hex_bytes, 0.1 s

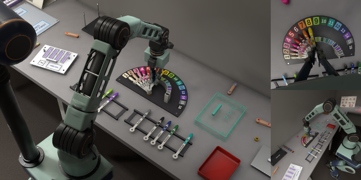R 95 1182 1077, 0 100 0, 84 0 -54, 9. Base. Camera 1238, 0 76 65, 100 0 0

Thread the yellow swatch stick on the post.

804801805800800800FFC800800800
